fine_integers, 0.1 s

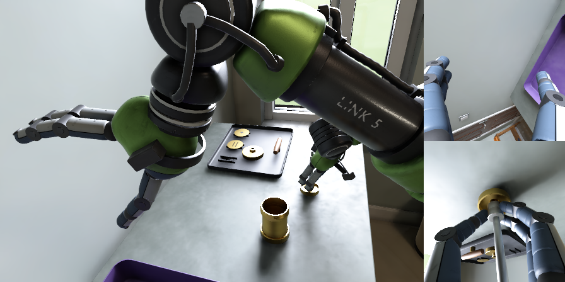R 454 -166 33, 32 -14 -94, 51 86 5, 13, tips 0 -16 144, 12 16 146, -12 14 146. L 682 343 410, 87 18 -46, -45 -9 -89, 126, tips 0 75 145, 12 -74 147, -12 -74 147. Base. Camera 429 525 598, 37 -78 -51, -93 -36 -12
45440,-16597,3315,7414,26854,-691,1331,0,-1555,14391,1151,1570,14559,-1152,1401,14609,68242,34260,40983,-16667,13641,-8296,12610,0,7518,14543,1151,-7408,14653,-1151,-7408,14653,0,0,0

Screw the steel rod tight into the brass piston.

45480,-16304,3155,16067,23248,-2347,0,0,279,13625,1151,204,13993,-1151,-21,13965,68260,34233,40996,-16663,13648,-8293,12610,0,7519,14542,1151,-7410,14652,-1152,-7410,14652,25,10,1
